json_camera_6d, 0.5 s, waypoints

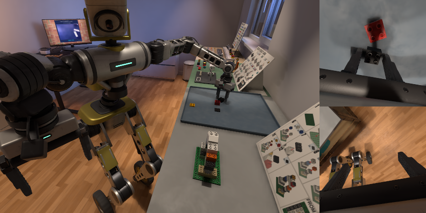R -214 135 345, -1 86 51, -70 36 -61, 110. L 405 -52 1055, -1 86 51, -62 -41 67, 48. Base. Camera 520, 1 -86 -51
{"right": {"position": [-0.214, 0.135, 0.345], "rotation": [0.710, 0.367, -0.601, -0.704, 0.361, -0.612], "gripper": 0.110}, "left": {"position": [0.405, -0.052, 1.055], "rotation": [-0.782, 0.314, -0.539, -0.623, -0.408, 0.667], "gripper": 0.048}, "base": [0.000, 0.000, 0.000]}

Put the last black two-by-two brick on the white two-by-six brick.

{"right": {"position": [-0.214, 0.135, 0.345], "rotation": [0.710, 0.367, -0.601, -0.704, 0.361, -0.612], "gripper": 0.110}, "left": {"position": [0.405, -0.052, 1.055], "rotation": [-0.781, 0.315, -0.539, -0.624, -0.407, 0.667], "gripper": 0.014}, "base": [0.000, 0.000, 0.000]}
